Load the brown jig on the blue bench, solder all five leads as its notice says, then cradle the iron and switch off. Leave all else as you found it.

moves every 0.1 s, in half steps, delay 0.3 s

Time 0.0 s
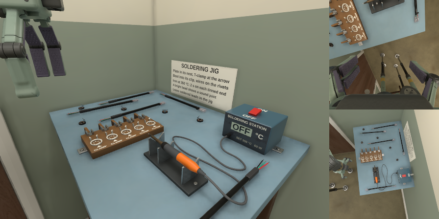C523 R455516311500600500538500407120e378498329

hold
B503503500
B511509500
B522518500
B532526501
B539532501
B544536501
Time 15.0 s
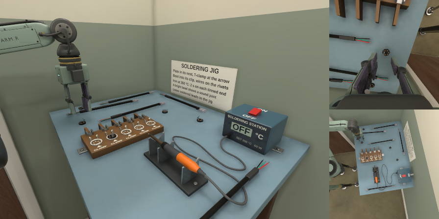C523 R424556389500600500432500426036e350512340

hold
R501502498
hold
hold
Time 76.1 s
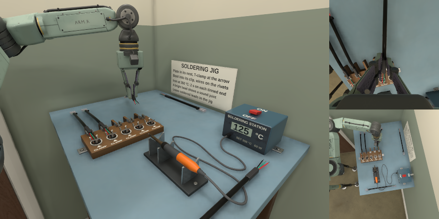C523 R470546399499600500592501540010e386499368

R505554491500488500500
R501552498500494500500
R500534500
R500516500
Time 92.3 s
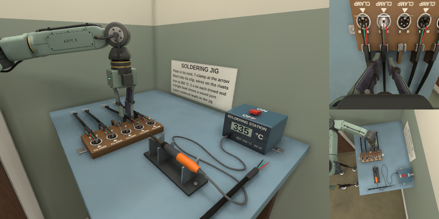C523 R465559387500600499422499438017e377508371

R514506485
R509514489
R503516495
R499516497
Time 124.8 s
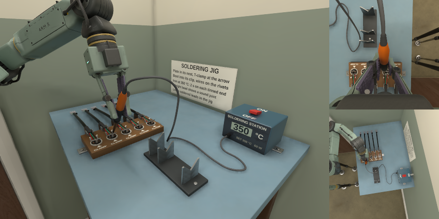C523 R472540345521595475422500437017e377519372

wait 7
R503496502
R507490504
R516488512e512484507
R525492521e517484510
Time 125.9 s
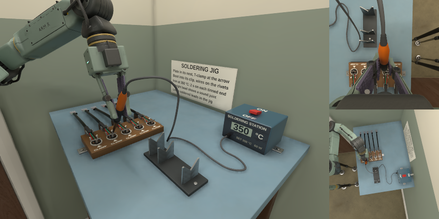C523 R472540345520595475422500437017e377519372

R528500523
R524506519
R513510510
R505510503
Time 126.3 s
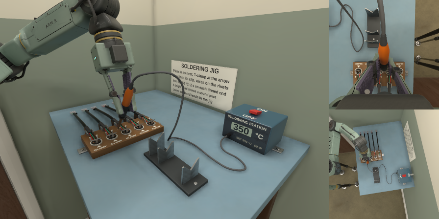C523 R476539348520595474422500437017e380516373

hold
hold
hold
hold
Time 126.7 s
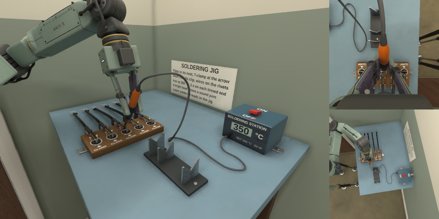C523 R478540350520595475422500437017e383517375

hold
hold
hold
hold
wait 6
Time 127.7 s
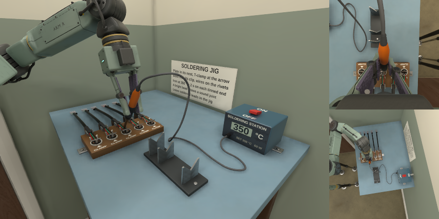C523 R478540350520595475422500437017e383517375

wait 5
R500494500
R501490503
R503494506
R504500509
R502506508
R501508503
R500506500
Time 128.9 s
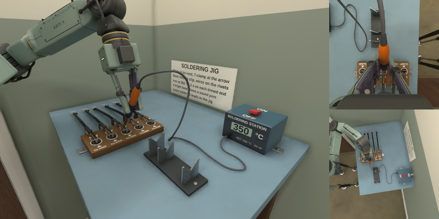C523 R479539351521595475422500437017e383516375

hold
hold
hold
hold
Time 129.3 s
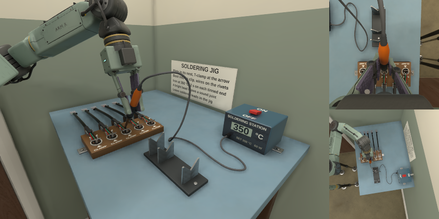C523 R479540352520595475422500437017e383517375

hold
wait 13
R502496501
R502490501
R506492501
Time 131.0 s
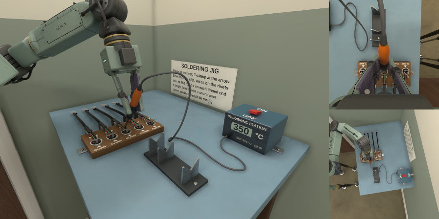C523 R479540352520595475422500437017e383517375

R511500502
R509506501
R504508500
R500506500
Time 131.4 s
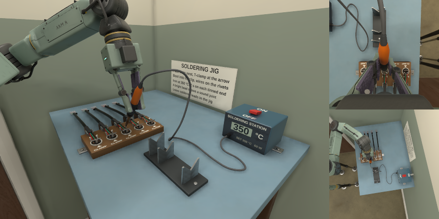C523 R480539352521595475422500437017e384517375

hold
hold
hold
hold
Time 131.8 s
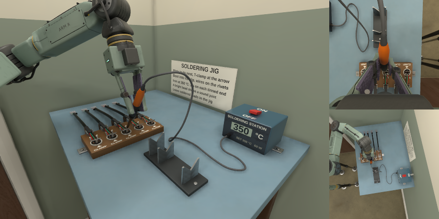C523 R481540352521595475422500437017e385517376

hold
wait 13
R502496501e498490499
R506490506
R515488514
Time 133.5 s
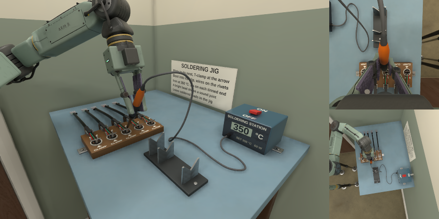C523 R481540352520595475422500437017e385517376

R526492520
R529500522
R524506519
R513510510
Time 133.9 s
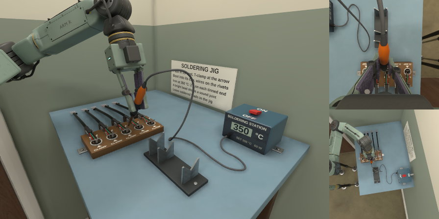C523 R481539353520595475422500437017e386515376

R505510503
hold
hold
hold
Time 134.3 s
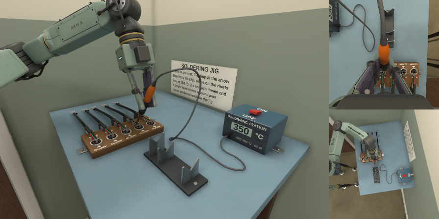C523 R487540357520595474422500437017e391515378

hold
hold
hold
hold
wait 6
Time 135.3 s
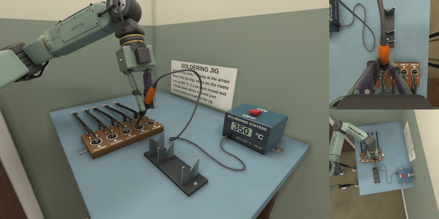C523 R487540357520595475422500437017e391516378

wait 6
R499496502
R501490503
R503492506
R504500509
R502506508
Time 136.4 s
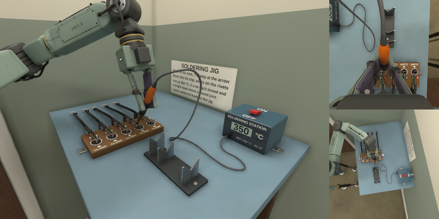C523 R487540357521595475422500437017e391516378

R501508503e498502499
R500506500e497496498
hold
hold
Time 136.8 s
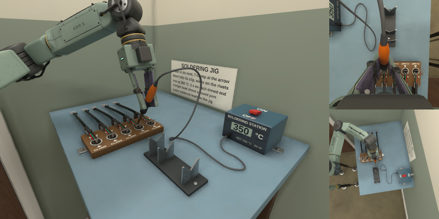C523 R488540359521595475422500437017e391516379

hold
hold
hold
hold
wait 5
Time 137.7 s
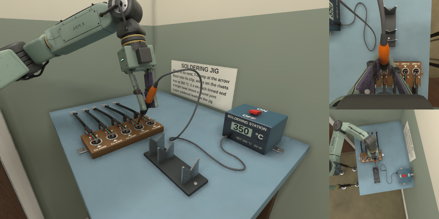C523 R488541359520595475422500437017e391515378

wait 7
R502494501
R504490500
R509494501
R511500502
R508506502
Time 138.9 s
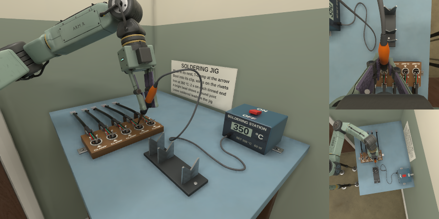C523 R488540359520595475422500437017e391515378

R502508501
R500506500
hold
hold
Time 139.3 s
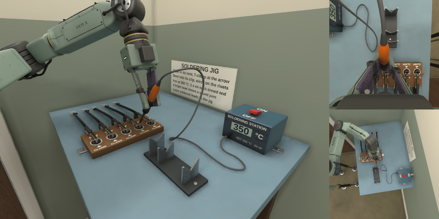C523 R489540359520595475422500437017e393515379

hold
hold
hold
hold
hold
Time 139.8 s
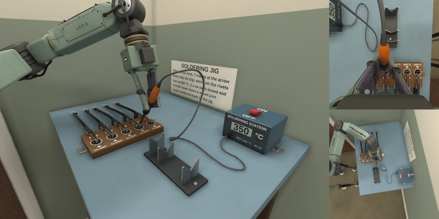C523 R490541359520595475422500437017e393515379

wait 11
R502494501
R505490503
R516490512
R525492521
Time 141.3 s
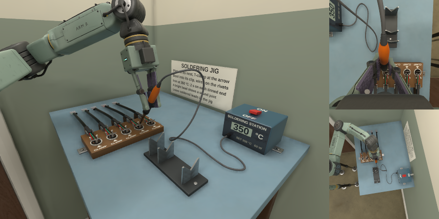C523 R490541359520595475422500437017e393515379

R526500522
R524506519e518496506
R515510511e508496502
R505510503
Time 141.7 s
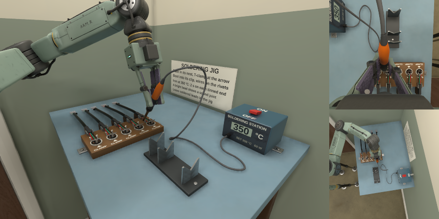C523 R493539361520594474422500437017e396514380

R500506500
hold
hold
hold
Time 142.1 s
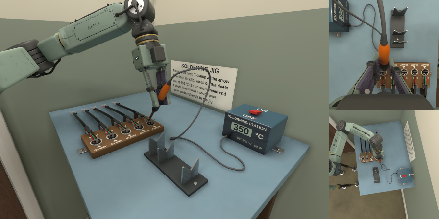C523 R496540364520595475422500437017e398514381

hold
hold
hold
hold
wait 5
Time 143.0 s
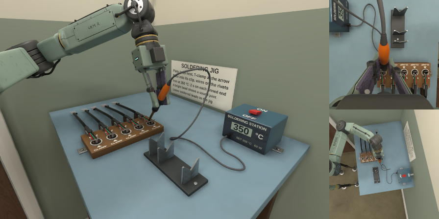C523 R496541364521595475422500437017e398514381

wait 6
R499494502
R501490503
R503492506
R506500510
R505506507
R501510503
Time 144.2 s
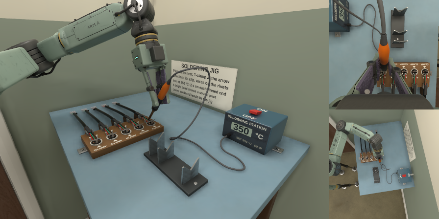C523 R496540364521595475422500437017e398513381

hold
hold
hold
hold
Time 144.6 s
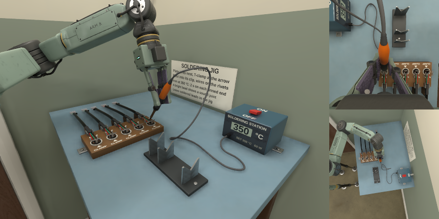C523 R497541366520595475422500437017e399514381

hold
hold
hold
hold
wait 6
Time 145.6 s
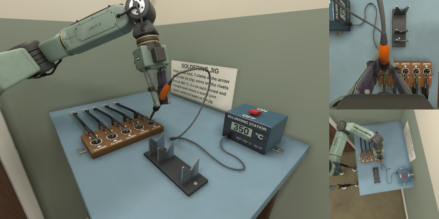C523 R496541366521595475422500437017e399514381

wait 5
R502494501
R503490499
R507492500
R511500502
R508508502
R503510502
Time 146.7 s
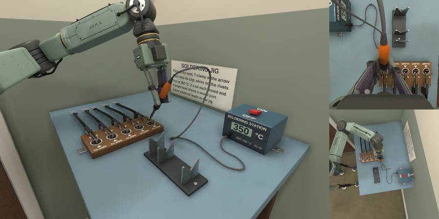C523 R497539366521595475422500437017e400514381

hold
hold
hold
hold
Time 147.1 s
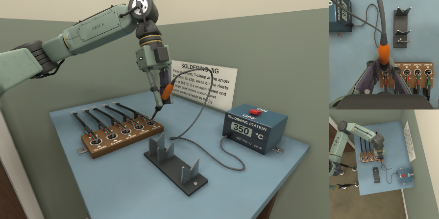C523 R498541366520595475422500437017e401514382

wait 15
R500500500
R501494498
R501488498
R502480497
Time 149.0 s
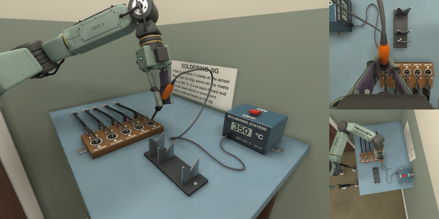C523 R498541366520595475422500437017e401514382

R503478495e503480499
R502484497e503484499
R501494498
hold
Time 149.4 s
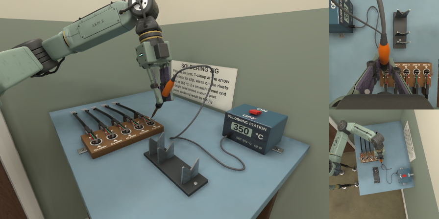C523 R499538366521595475422500437017e402513382

hold
R500500496502500501500
R502500489504502505500
R505500480509504512500
R506500469512506519500
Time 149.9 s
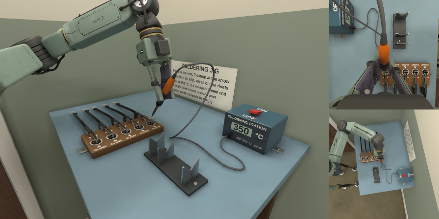C523 R499536365521595475422500437017e402511382

R509502457518506524500
R510502448521508528500
R511500446522508529500e579430491
R511500446522506529500e585430485
